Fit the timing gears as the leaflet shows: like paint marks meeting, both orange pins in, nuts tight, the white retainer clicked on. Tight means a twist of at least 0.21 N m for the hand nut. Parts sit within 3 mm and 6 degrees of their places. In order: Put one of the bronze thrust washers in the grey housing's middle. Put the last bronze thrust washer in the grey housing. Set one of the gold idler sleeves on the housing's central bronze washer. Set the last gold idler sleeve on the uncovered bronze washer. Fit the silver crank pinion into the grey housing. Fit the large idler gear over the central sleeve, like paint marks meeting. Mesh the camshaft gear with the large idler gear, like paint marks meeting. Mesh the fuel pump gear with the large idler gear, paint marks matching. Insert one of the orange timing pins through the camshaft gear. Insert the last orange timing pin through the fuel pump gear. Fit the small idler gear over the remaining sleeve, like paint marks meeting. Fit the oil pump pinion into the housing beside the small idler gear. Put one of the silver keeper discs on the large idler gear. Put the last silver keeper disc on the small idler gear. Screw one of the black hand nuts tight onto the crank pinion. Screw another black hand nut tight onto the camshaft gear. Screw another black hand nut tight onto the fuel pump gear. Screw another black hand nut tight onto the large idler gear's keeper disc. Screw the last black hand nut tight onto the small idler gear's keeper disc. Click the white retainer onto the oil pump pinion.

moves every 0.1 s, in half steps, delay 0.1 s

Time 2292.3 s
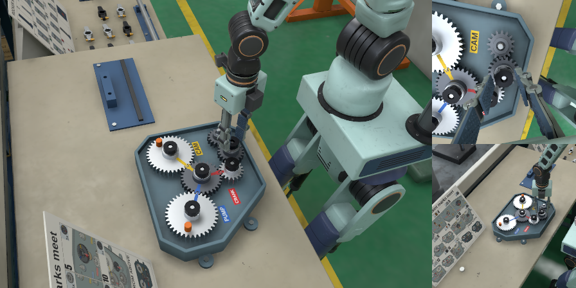C549 R524679410500600500572500570040e570535416

hold
hold
hold
hold
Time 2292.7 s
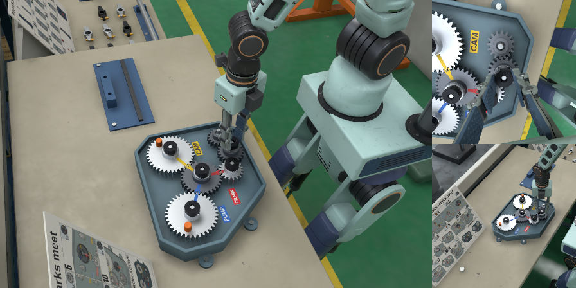C549 R524679410500600500572500570032e570535416

hold
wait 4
R500500500500500500515
R500500500500500500509
hold
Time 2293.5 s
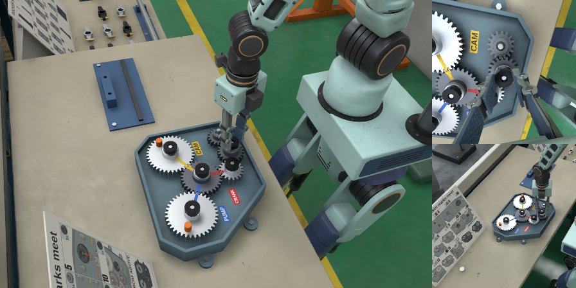C549 R524679410500600500572500570033e570535416

hold
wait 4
R500500500500500500478
hold
hold
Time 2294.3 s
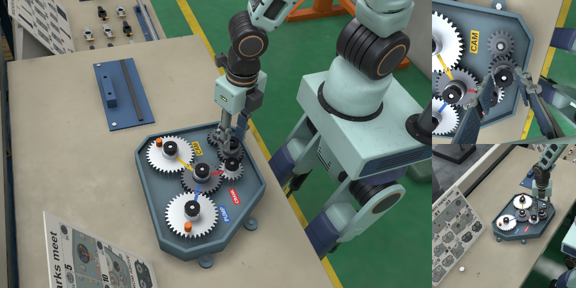C549 R524679410500600500572500570039e570535416

hold
hold
hold
hold
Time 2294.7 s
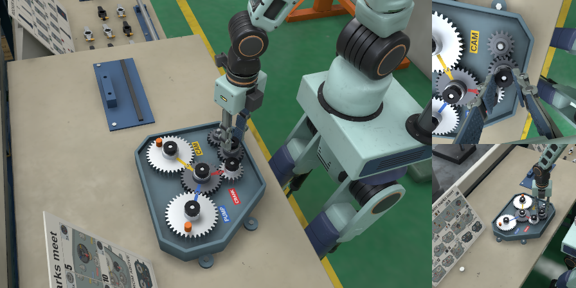C549 R524679410500600500572500570031e570535416

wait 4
R500500500500500500515
R500500500500500500509
hold
hold
